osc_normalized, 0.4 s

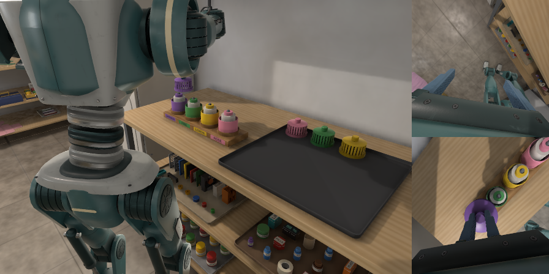R 579 -78 204, 8 -29 -96, -96 -28 1, 21. L 302 284 257, 0 0 -100, 0 -100 0, 110. Base. Camera -576 -379 502, 88 16 -45, 16 -99 -2

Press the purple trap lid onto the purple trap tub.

[0.054, 0.138, -0.032, 0.000, 0.000, 0.000, 0.98, 0.000, 0.000, 0.000, 0.000, 0.000, 0.000, -1.00, 0.000, 0.000, 0.000]
